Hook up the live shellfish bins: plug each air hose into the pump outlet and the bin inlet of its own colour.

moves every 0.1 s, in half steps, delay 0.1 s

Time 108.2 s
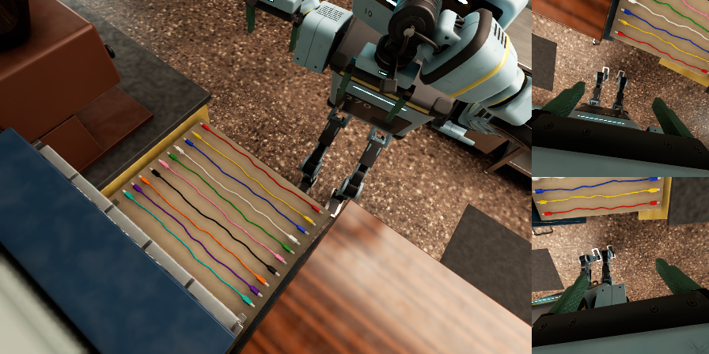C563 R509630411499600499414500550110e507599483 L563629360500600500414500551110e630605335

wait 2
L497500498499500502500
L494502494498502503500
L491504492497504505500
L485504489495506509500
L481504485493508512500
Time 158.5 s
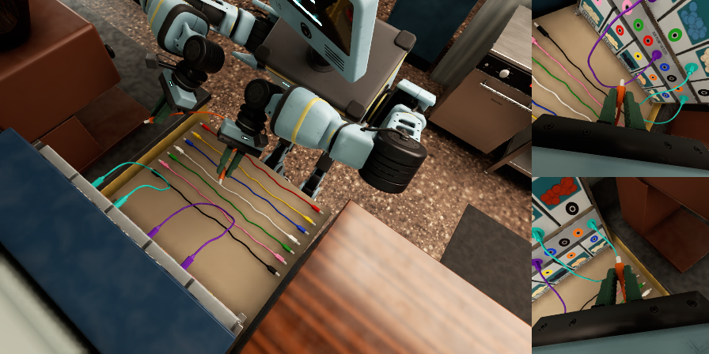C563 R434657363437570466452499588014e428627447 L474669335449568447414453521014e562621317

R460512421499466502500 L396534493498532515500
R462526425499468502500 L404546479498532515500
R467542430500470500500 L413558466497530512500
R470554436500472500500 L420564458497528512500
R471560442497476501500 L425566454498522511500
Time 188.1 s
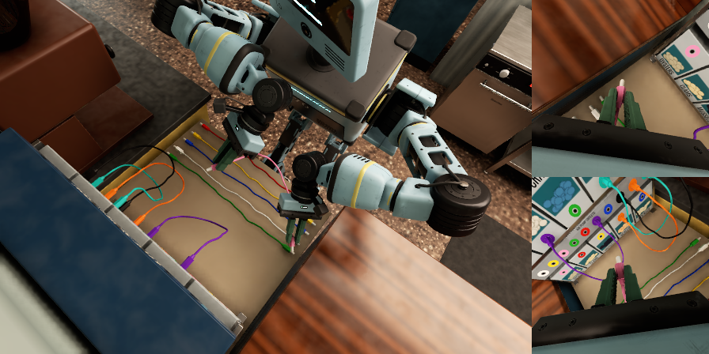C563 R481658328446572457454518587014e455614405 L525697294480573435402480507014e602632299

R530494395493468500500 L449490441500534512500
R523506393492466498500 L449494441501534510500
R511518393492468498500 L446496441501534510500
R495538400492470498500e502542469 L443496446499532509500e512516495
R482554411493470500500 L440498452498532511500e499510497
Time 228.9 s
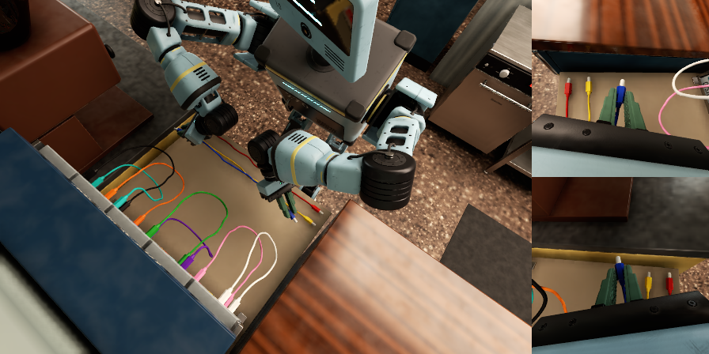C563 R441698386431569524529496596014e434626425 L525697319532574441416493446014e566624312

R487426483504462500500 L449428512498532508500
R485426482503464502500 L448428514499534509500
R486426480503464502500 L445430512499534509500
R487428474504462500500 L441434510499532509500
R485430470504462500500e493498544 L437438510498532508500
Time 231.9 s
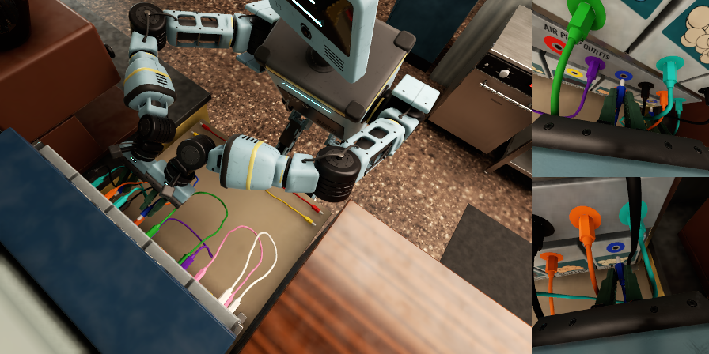C563 R409697333445568452423481561014e424645433 L433680312436565458426464557014e545642321

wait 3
R495502493 L497502498
R492502486 L495504497502502501500
L494506499
R498500496 L495506497
R496500495 L495504497
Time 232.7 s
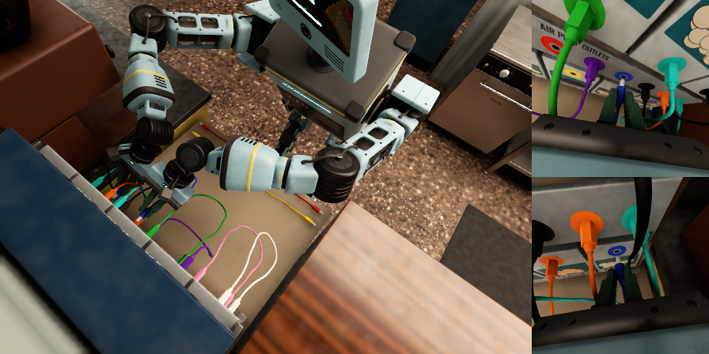C563 R408698331445568452423481561014e425645432 L432681311436565459427464558014e544643321

R490500490 L494502494
R489500487 L493500492
R491500488 L493500489
R488502484 L488500484
R483502481 L487502479
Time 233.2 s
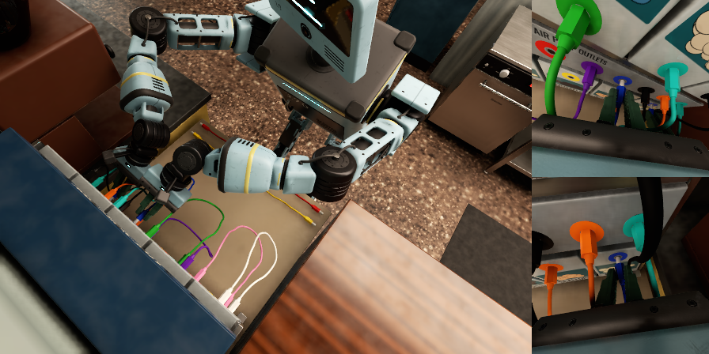C563 R406697328445568452423481561014e425646429 L430681309436565459427464558014e543644322

R481504477499500502500 L485504470497498501500
R473506471 L481506461496498502500
R474506473 L481508461496498502500
R471506470496498502500 L478508457
R468508468 L478508455
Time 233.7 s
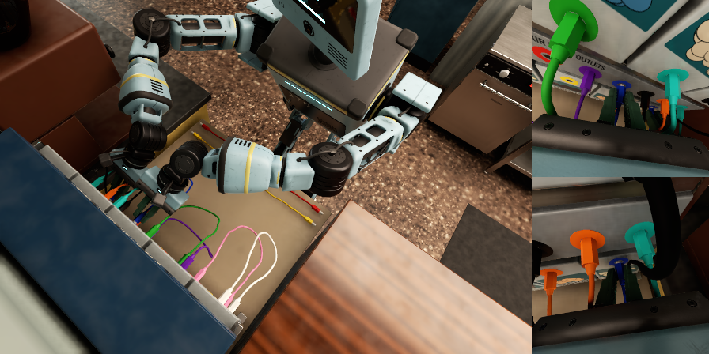C563 R405697327445569453423481561014e426646427 L430681308436566460427464558014e540646324

R466508467495500504500 L477508452495496504500
L477510452
R474508473 L482508459
R484504484496500502500 L489506475496498502500
R494502494497500501500 L496502491499500502500
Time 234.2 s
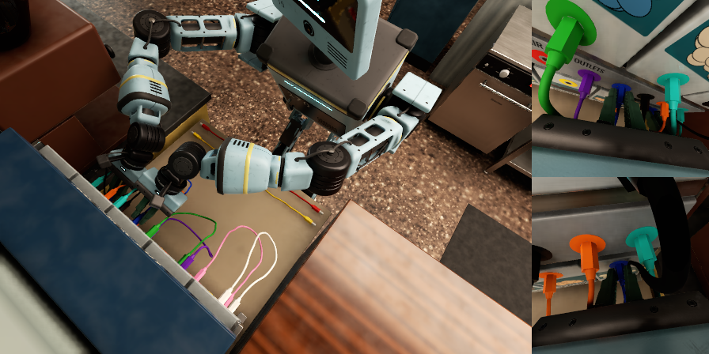C563 R404697326445569453423481561014e426646426 L429681307436565459427464558014e540646324

R500502500 L501500498
R503500502 L502498504500502500500
R503500502
hold
hold
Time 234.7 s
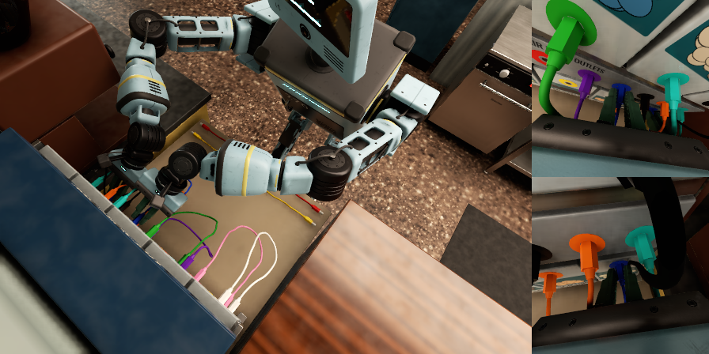C563 R404697326445568452423481561014e425646428 L429681307436565459427464558014e542645323

hold
R505500503500502500514 L502498504500500500514
R505500503
hold
hold
R500500500 L500500500
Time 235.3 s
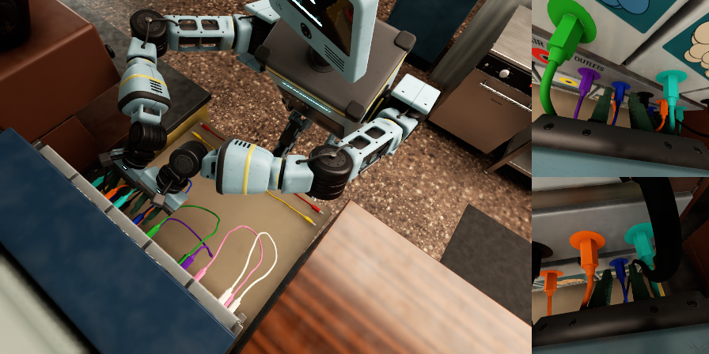C563 R405697327445568452423481562028e426646428 L429681308436565459427464558028e542645323

R506492506 L508492507
R514482512 L519480515
R524464526 L534458529
R535448536e499464534 L549440542
R541438545 L560428553500498500500
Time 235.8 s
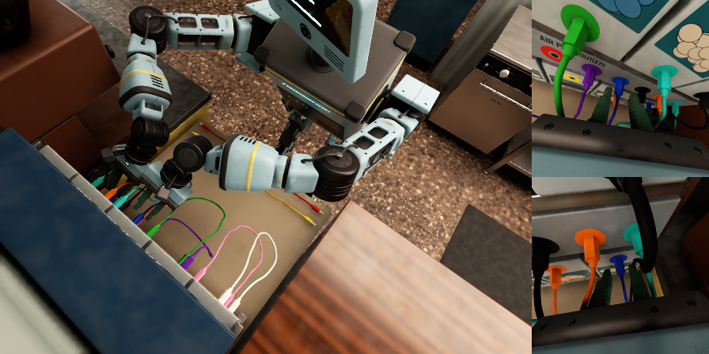C563 R408692331445568452423481562028e425642433 L434675312436565459427464558028e547638320

R544436548 L564428553501496498500
R545438547501498498500 L570434550502488497500
R546438545501500498500 L582444543501478494500
R546438545500504500500 L593464531502470492500
R546440545500508500500 L602484515502464492500e536452505
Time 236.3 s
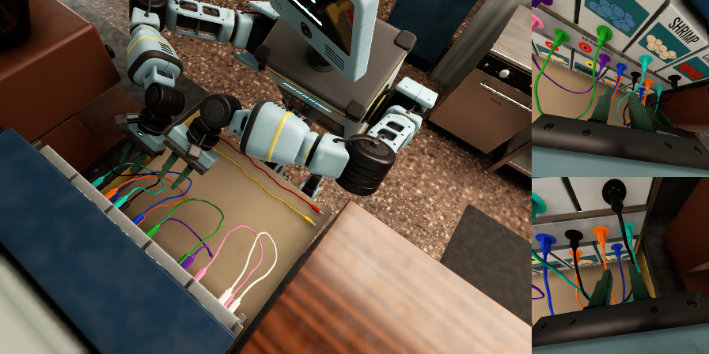C563 R420675343445568452423481562028e426633443 L454658325442567453420466550028e557623319

R545446547498518499500 L606500501502462489500
R544454551498528499500e508480498 L605510494502462489500
R541468556498534499500e507486492 L599514492502464489500
R535482559497538498500e509482492 L595514492502466489500
R530496564497540498500 L594512494502466489500
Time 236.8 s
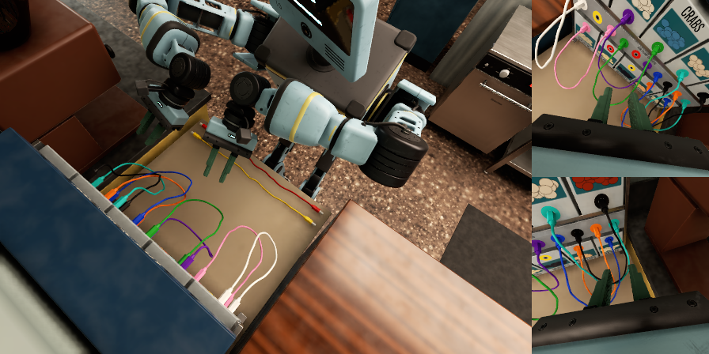C563 R432664358436567463439484577028e428628444 L481659325466571439406472520028e567615318

R528508567497540498500 L594512494501466491500
R527522566496538500500e508486493 L592518493502466492500
R524530562497538501500e509484489 L592524493503466490500
R522540559498540499500e507494481 L586532494502466489500
R522546554497540498500e502504476 L581542496501466491500
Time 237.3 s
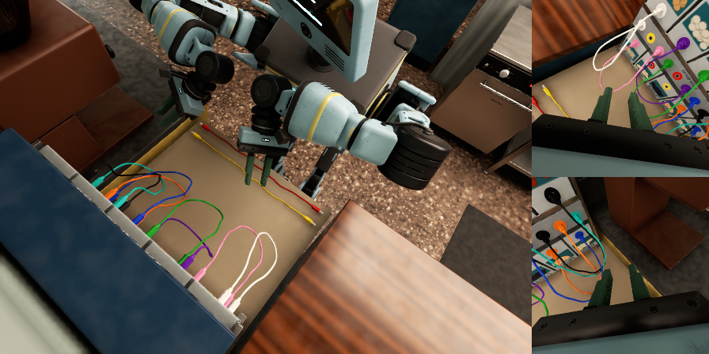C563 R439668375427567485470488595028e430624442 L506663323491574433403480491028e574613315

R519554548497540498500e504506470 L573554498501468491500
R517558542496540500500e506502466 L565562499503468490500
R518564536496538500500e510498462 L561570498503468490500
R518564533497538498500e510498462 L558572499501468491500e489514496
R518564533497540498500e508506463 L556572500501468491500e488502505
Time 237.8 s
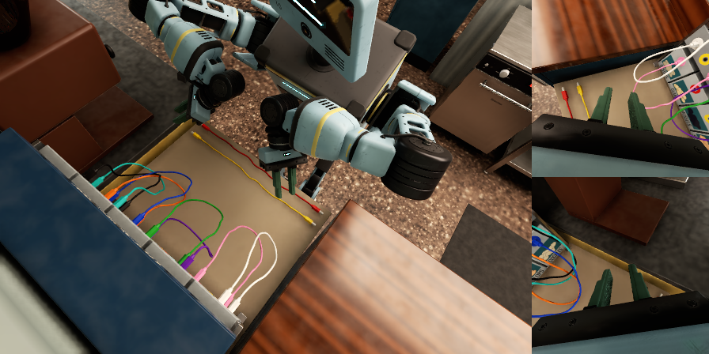C563 R444684387426567508505493600028e432625433 L524680323517575436408488462028e574618312

R516564532496540500500e510504462 L555572501502468492500e488512497
R516568532496538500500e507512465 L555572501502468492500e487530486
R515566530494538499500e499526469 L554574499502468492500e488540481
R515570527495538497500e493540473 L549578498501468491500
R512570523497538498500 L546580501501470491500
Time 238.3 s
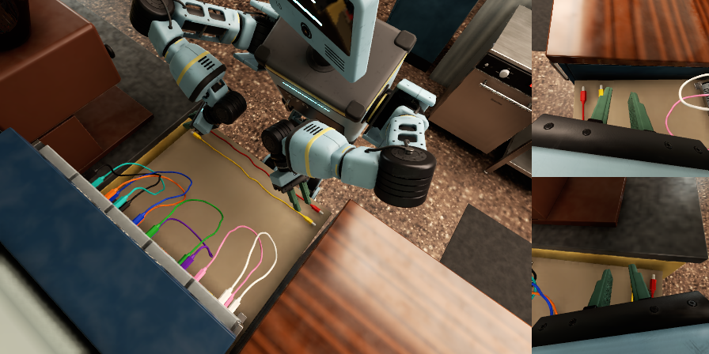C563 R448701395434569530540498592028e432630424 L539700322541573445423495436028e570626309

R509570517496534500500 L534580501501474494500
R506566510496526500500 L522578501501478494500
R503550506498516499500 L511560502502486497500
R501532503498508499500 L503538502501494498500
R500514500500504500500 L500518500500498500500
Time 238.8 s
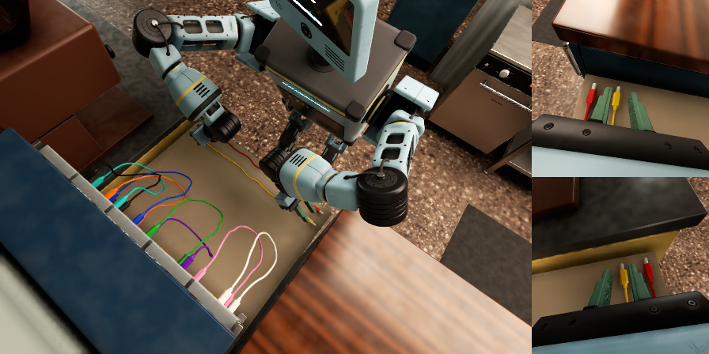C563 R449718399444571543561500579028e430641419 L545719323555571456438500422028e566638306

R500504500
R500500500500500500500
hold
R500500500
hold
R500502500 L500502500
R501506498 L500506500
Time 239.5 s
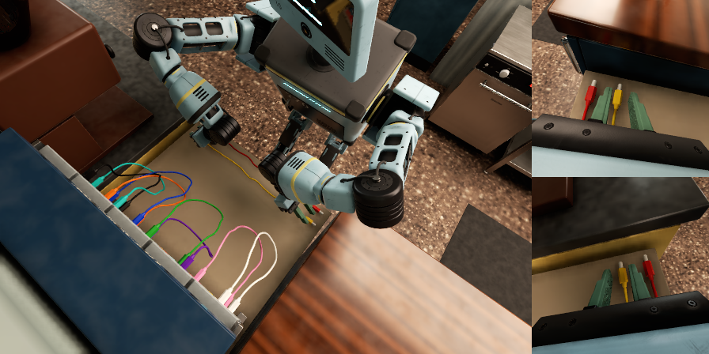C563 R449719399444571544562500579028e430641419 L545720323555571456438500422028e566639306

R501512498 L500512500
R500518500 L500518500
R502522501 L500520500
R502520501 L500518500
R500514500 L500514500
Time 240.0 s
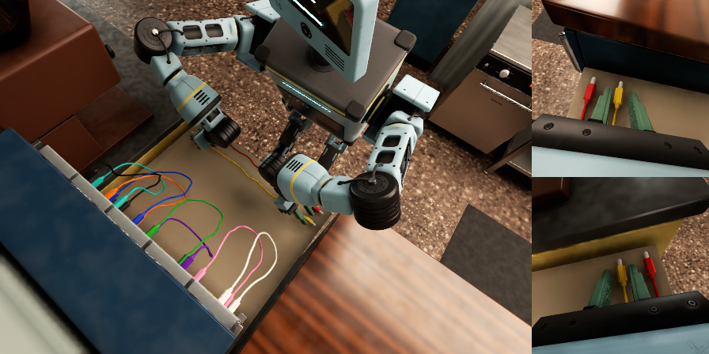C563 R450723399444570544562500579028e430645417 L546724323555571456438500422028e564642306

R500508500 L500508500
R500504500 L500504500
hold
R500500500500500500472 L500502500500500500472
hold
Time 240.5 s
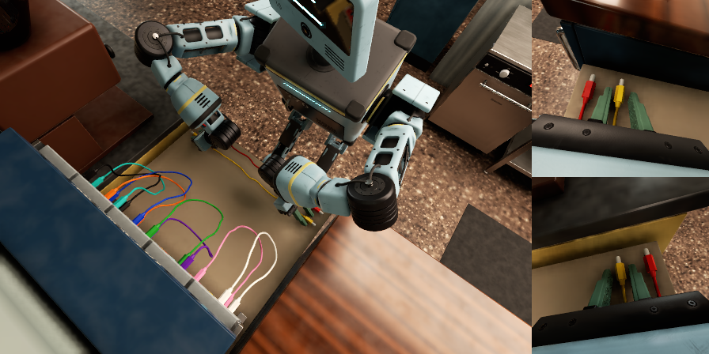C563 R449725399444571544561500579026e430645417 L546726322555571456438500422026e564643305

hold
hold
hold
hold
R501484498500498500500 L499486502500502500500
R504466493500494500500e504470505 L497470501500506500500e503472506
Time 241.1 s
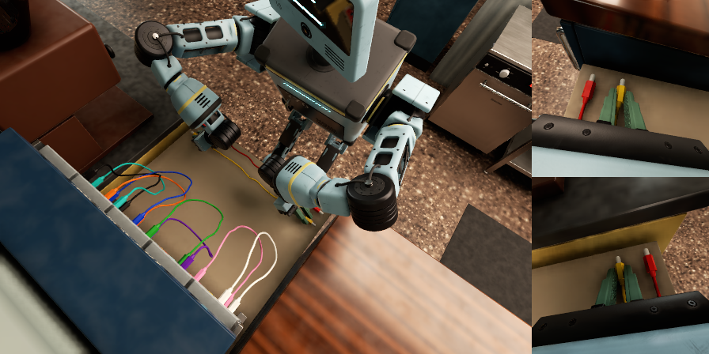C563 R450723398444571543561500579014e430645417 L545725323555571456437500422014e564642306

R509438480498486499500e512454503 L490444497500514500500
R516418465500476500500e516444500 L484424491500522500500
R516410456500468500500e521440500 L484414484500528500500
R515412453500464500500e524442502 L484416479500534500500
R514414452500462500500e524444507 L484416475500536500500
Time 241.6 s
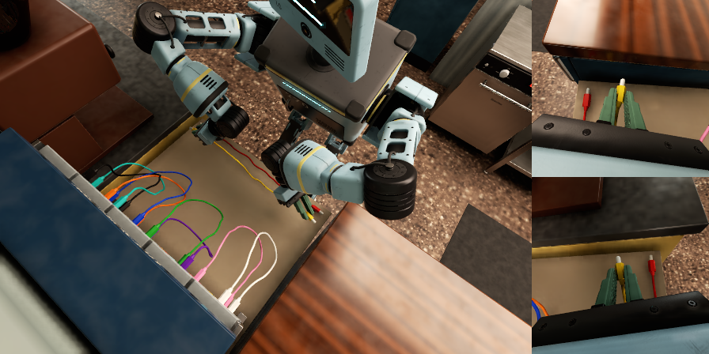C563 R453703390436571529541500591014e435630418 L542706320544571445422499438014e570628308

R514416452500462500500e523448509 L484416475500536500500
R516418449500462500500 L484416475500536500500
R517420447499462502500 L482418476500538500500
R517424443499460502500 L480420475500538500500
R517428438500460500500 L478420474500536500500
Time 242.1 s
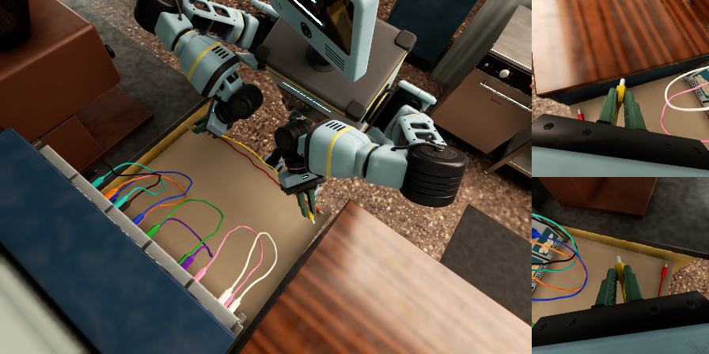C563 R458681376429570504506500600014e441618420 L537683313521571433405499469014e585615310

R519434430500462500500 L473422471500536500500
R521442424500462500500e521476496 L468426468500536500500
R523452416498460499500e522482490 L462432462499536502500
R523460412497460501500 L452438459499538502500
R522472406499462502500 L443450455500538500500e522522482
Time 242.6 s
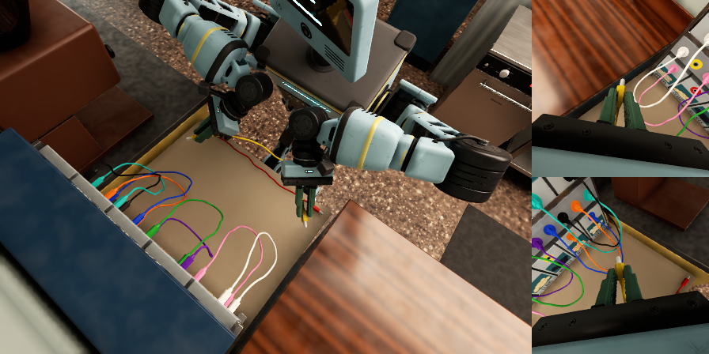C563 R464666355432570479470499595014e446613418 L528663304497571429400498502014e599612310

R520486401500462500500 L435466453500538500500e507532476
R513502394498460499500 L428484449500538500500e495544472
R505516395497460501500 L423496449500538500500e490544473
R492538401497460501500 L422512451499538502500e487540479
R481556408498462499500 L423524453499538502500e487534483
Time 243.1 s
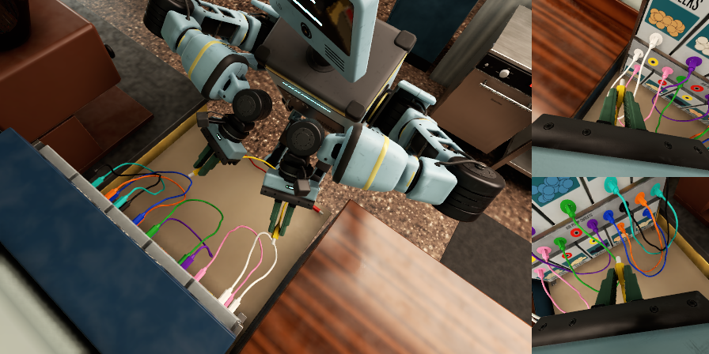C563 R467667327443569456438499579014e448619409 L509659291473570434407498537014e598622303

R472572417500464500500 L426544457500538500500
R468576424499468502500 L431556460500536500500
R463580428498480499500 L438564460499528502500
R460582433498490499500 L446566457499520502500
R460576442 L455564458
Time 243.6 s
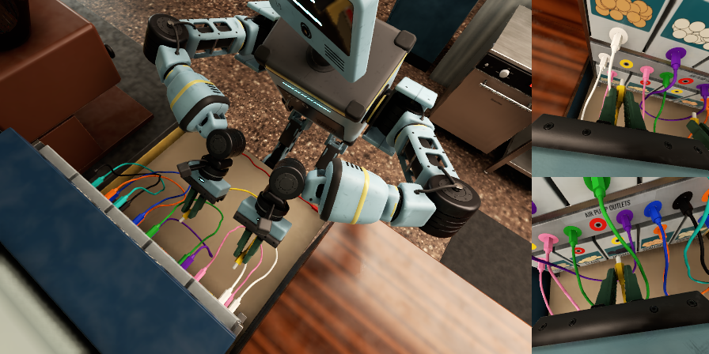C563 R458687306454570445422498562014e444634402 L491672279455570444421498561014e592634299

R460566454500498500500 L467554460
R469546470 L479538472
R479530484 L489522482
L495510493
hold
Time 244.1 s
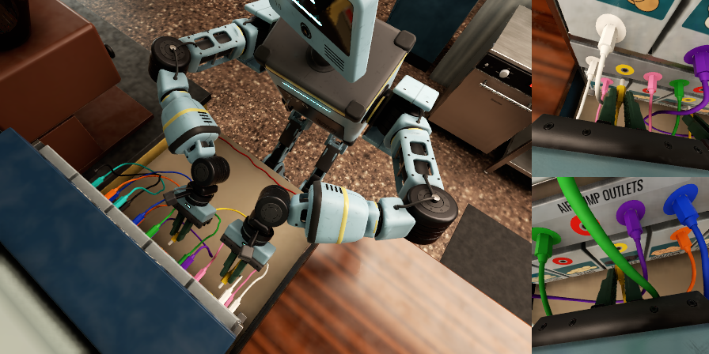C563 R451697299455570444421498561014e445642398 L486681272455569444421498561014e588639298

R500502500
hold
hold
hold
L500500500500502500500
R497498498 L497500498
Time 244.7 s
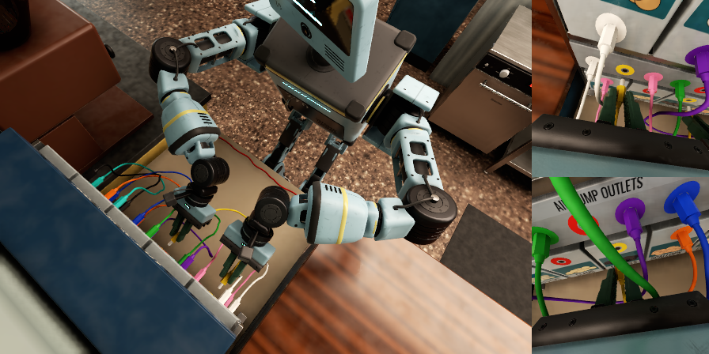C563 R451697298455570444421498562014e445643398 L485681272454569444421498562014e588639298

R491498495 L492500491
R489498491 L489500487
R488500489 L489500487
R491500488 L491500488
R493500489 L491500488
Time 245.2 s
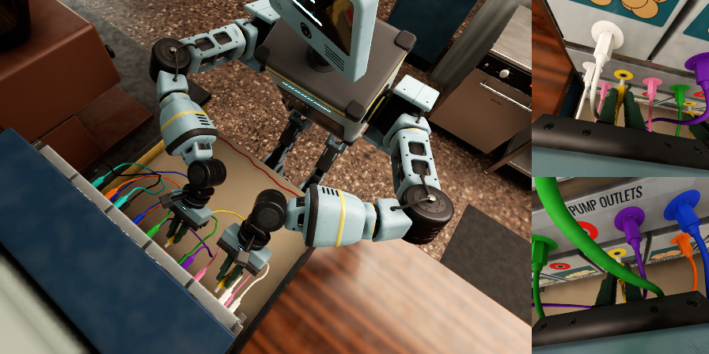C563 R449697296455570444421498562014e445643397 L483681269454569445422498562014e586640298

R488500489 L489500487
R486502485 L487500483497502501500
R480502482499500502500 L485502478
R472506477496500502500 L482506471496500502500
R470506476 L483506469
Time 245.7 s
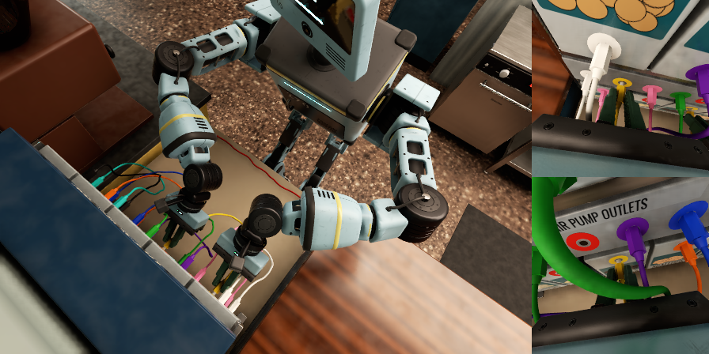C563 R447697294455570444421498561014e446645395 L481681266454569445422498563014e583641298

R468506472496502502500 L481506466
R466508471 L477508464496498502500
R465508473495502504500 L478508462
R467508474
hold
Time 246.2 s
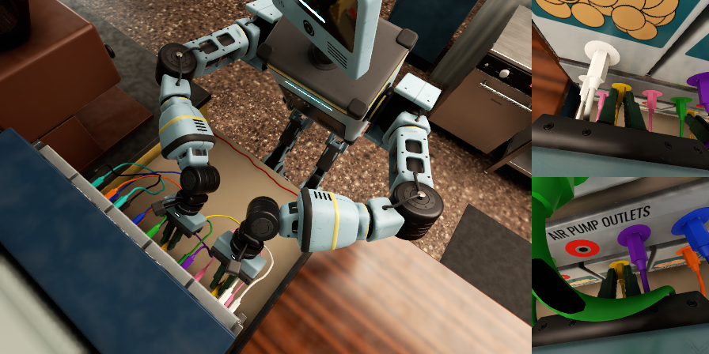C563 R446697293455570444421499561014e447646394 L480681265455570445422499562014e581642299

R473506480 L485506473
R487502490498500503500 L494502487498500503500e507492500
R495500497499500502500 L498500496e513486501
R500498500e500488504 L501500503499500502500e504492500
R502498501498500499500 L500498504
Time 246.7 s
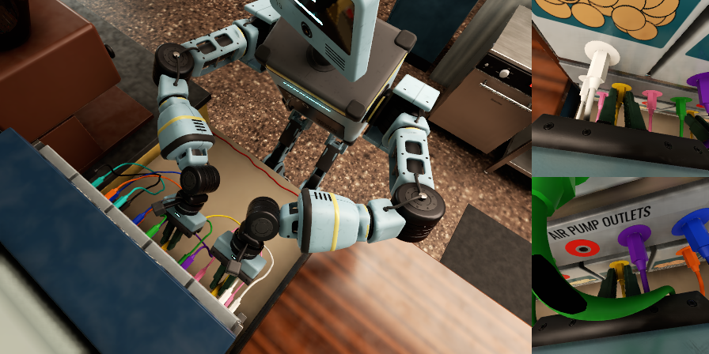C563 R446697293455570444421498561014e446644395 L480681265454570445422498562014e583640298

R502498501
hold
R503498502500500500500
hold
L501498505
R502498504500500500514 L501498505500500500514
hold
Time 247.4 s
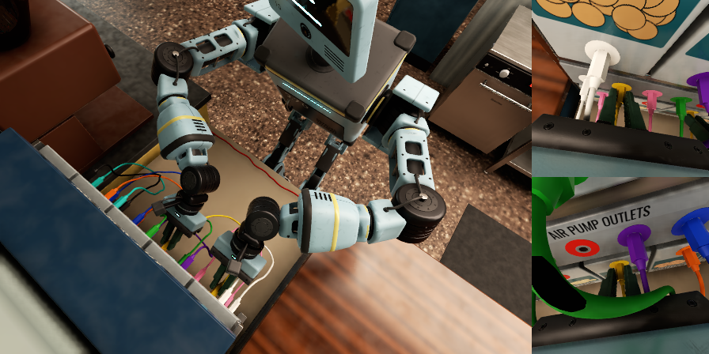C563 R446697293455570444421498561016e446644396 L480681265454569444422498562014e583640299

R501498503
hold
R502494504 L503496502
R512484511 L507488511
R524464526 L516472525
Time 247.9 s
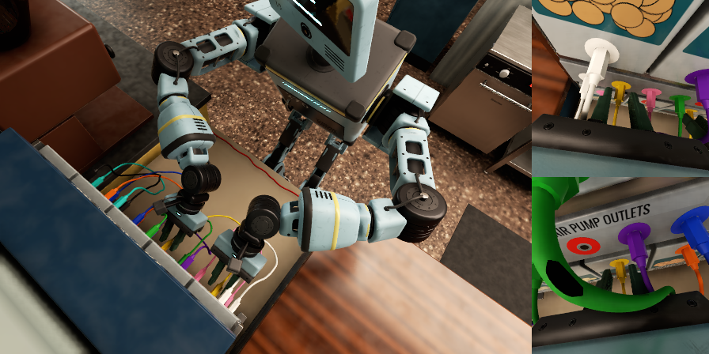C563 R447696294455570444421498561028e446642396 L481681266454570445422498562028e584639299

R538444538 L525454540
R548430549 L532442549
R551426555 L536438553
R550426557 L539438552500496500500
R550424557501502498500 L542440552500492500500
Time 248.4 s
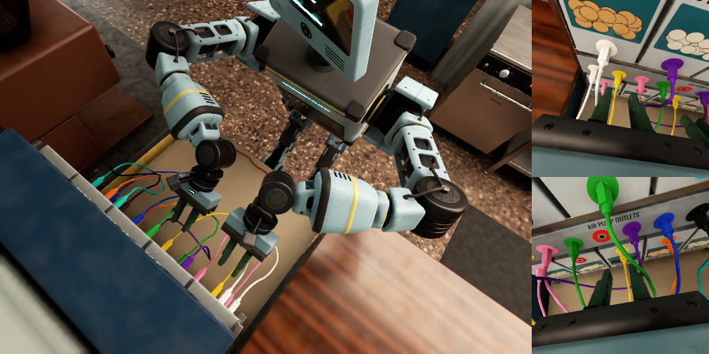C563 R458680306455569444421498561028e445630404 L489667278454569444422498562028e592631300

R547426562501508498500 L548448553500484500500
R542430568501516498500e517442526 L559462555500474500500
R528442579502526501500e516450525 L566478554500466500500
R509460588502534501500e499478522 L569494549500464500500e509466517
R490484593501536498500e486496524 L567506548501464498500
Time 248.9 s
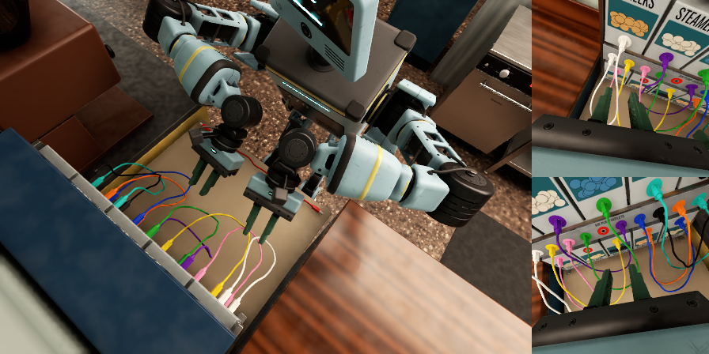C563 R469662325447569451431499572028e447618411 L504657293467569436410498544028e596621304

R474502593501538498500 L565512547501464498500
R466512591503538499500 L564518549501464498500
R467514589503540499500 L564522549500464500500
R467516589502540501500e488490532 L560530548500464500500
R468520588502538501500e491486536 L555538548501464498500
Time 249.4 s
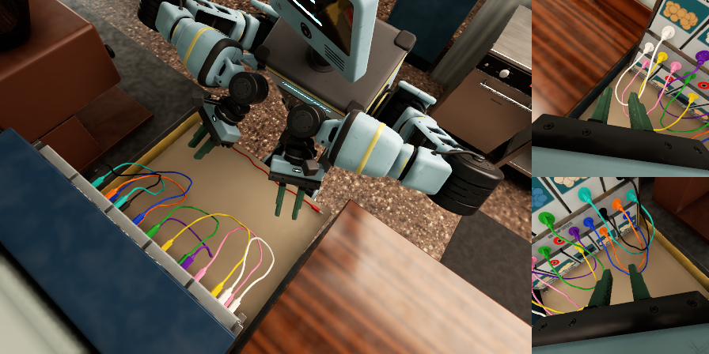C563 R462663349435570471459500591028e442617420 L522661306489570429401498513028e595617307

R471526587501538498500e487494534 L550546545501464498500
R475534587501538498500e485504526 L548554541501464498500
R483544582502538501500e486510517 L544562537501464498500e460504505
R490554577502538501500e487516506 L540566535500464500500e458494513
R494560570503538499500e488522497 L538566534500464500500e456494516
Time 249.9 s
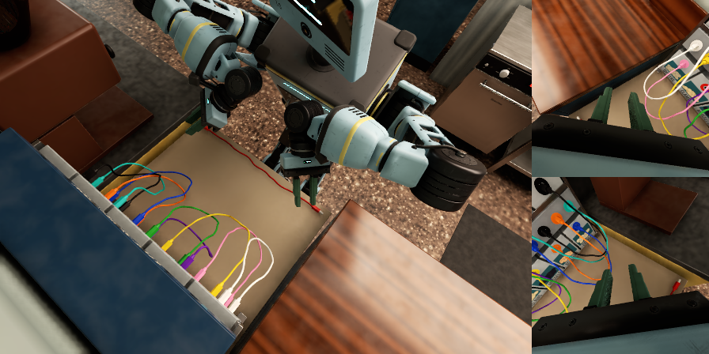C563 R455673372429570495493500600028e438618426 L535676317514570430402499480028e585617309

R496564562501538498500e492518491 L537564533500464500500e458506508
R499568555500538500500e495516485 L538566531502464501500e458522501
R498568547500538500500e494522483 L538568531502464501500e459512507
R497570549501538498500e488534484 L537568533500466500500e458508513
R497572554501538498500e484540488 L535568532500466500500e460522505
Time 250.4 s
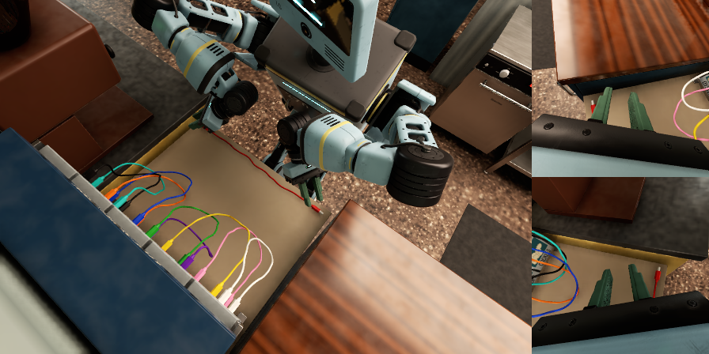C563 R454690388432570519528500596028e436624423 L545694325536570439414499449028e573619311

R501576563500536500500 L531570530502466501500e465538493
R507580568500536500500 L528572523502466501500e468544491
R511578564500530500500 L522570517501470498500e472548488
R511574553500524500500 L512566511501478498500
R510560538500516500500 L505554507500486500500
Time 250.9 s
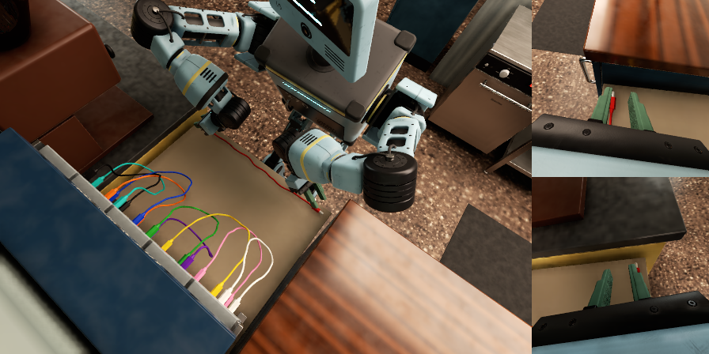C563 R455711405441571539556500583028e431637421 L553713332553570452433500426028e564631309

R509542521500510500500 L502536501499492502500
R504522509 L502520501502496501500
R501508503500502500500 L500508500502498501500
hold
hold
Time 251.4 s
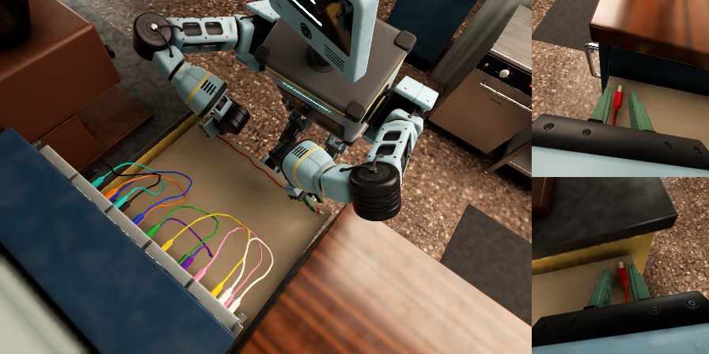C563 R456719409444571543561500579028e430642420 L553720332555571456438500422028e563635308

hold
R501504498 L500504500
R504510498 L499510502
R503516499501500498500 L499518502
R500520500 L500520500
R500520500500502500500 L502518501
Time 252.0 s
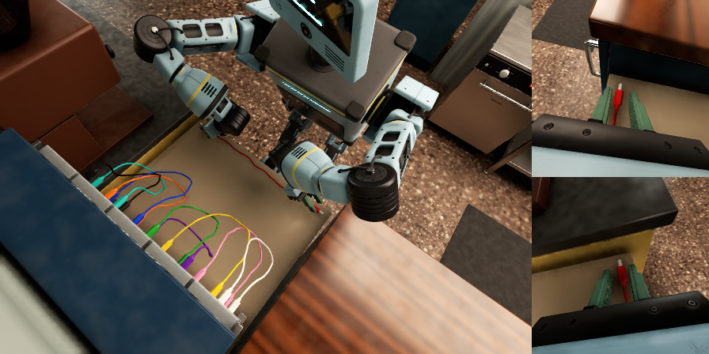C563 R456722408444571543561500579028e430644419 L553723333555571456438500422028e562638308

R500516500 L500516500
R500510500 L500512500
R500506500 L500506500
R500504500 L500502500
hold
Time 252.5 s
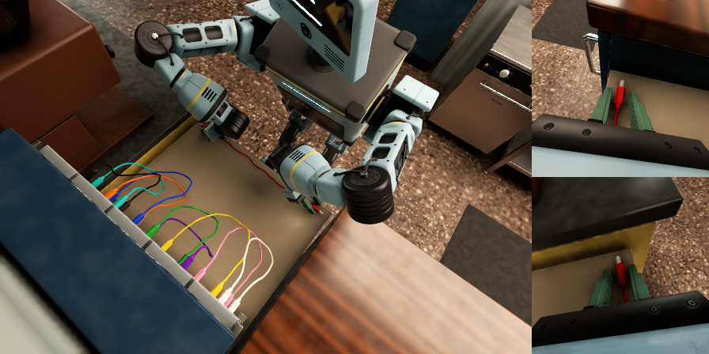C563 R456725408445571544562500579028e430646417 L553726332555571456438500422028e561640308

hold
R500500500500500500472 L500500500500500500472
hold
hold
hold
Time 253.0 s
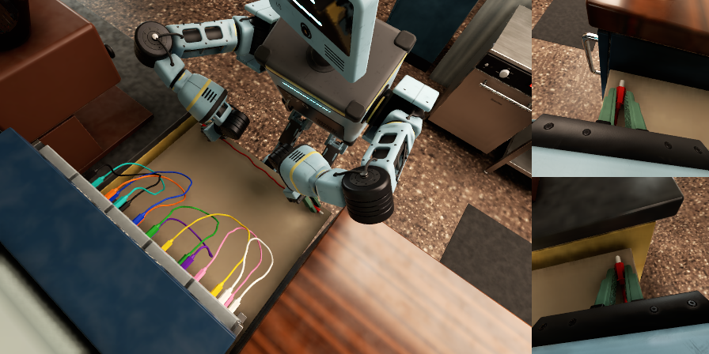C563 R456725408445571544562500579014e430646417 L553726332555571456438500422014e561640308

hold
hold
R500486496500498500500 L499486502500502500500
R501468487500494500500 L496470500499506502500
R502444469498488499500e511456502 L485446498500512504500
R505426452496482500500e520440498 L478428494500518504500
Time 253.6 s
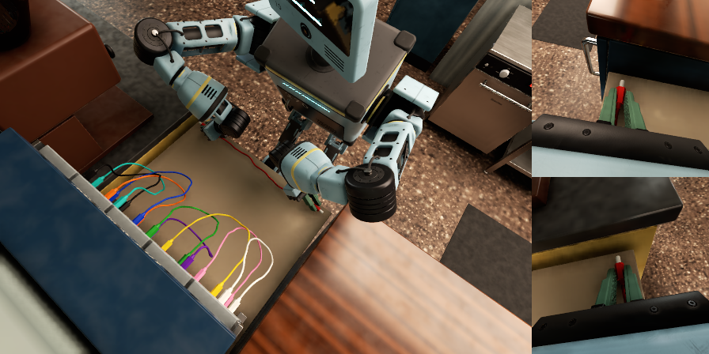C563 R456718405443571541558500581014e431641418 L552719332552571453434499425014e562635309

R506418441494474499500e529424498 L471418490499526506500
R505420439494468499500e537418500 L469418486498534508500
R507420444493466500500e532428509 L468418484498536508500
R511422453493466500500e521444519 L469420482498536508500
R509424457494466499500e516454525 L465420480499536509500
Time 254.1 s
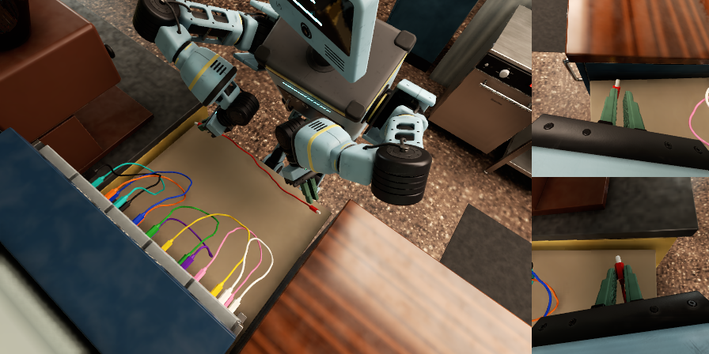C563 R459697391434573519533505594014e438622420 L543697329530574440415492448000e572619312

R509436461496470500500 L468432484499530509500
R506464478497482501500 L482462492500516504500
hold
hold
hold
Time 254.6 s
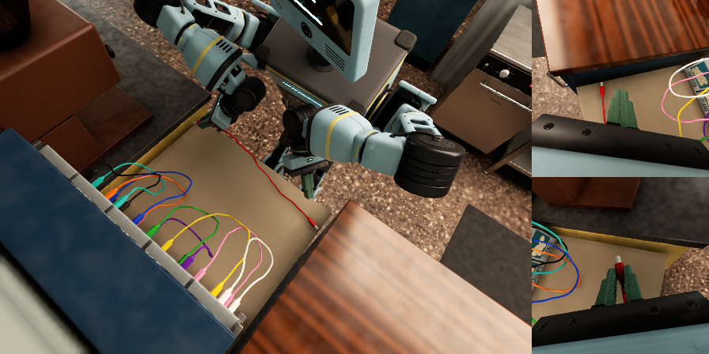C563 R460688385432573508519507598014e440617423 L539688327519575436409489460000e579614313

hold
L504510498500498500528
R500500500 L507522495499494497500
L513540494500490496500
L518556489501486494500
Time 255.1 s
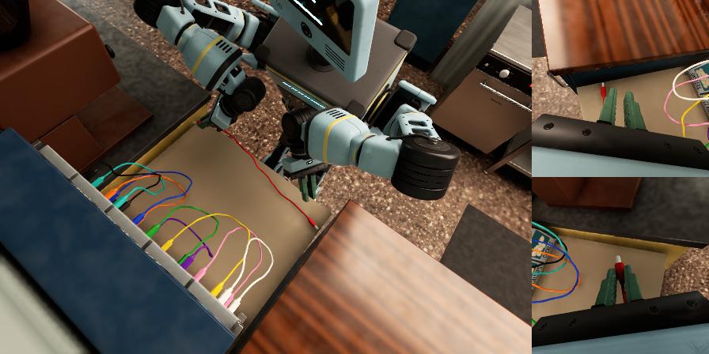C563 R460688386432573508519507598014e440617423 L541692326523574437410490457027e577617311

L520566489501484491500
L521568487500482493500
L521570487500482493500e475542488
L521568487500484493500e475544490
L518562489500484493500e482540487
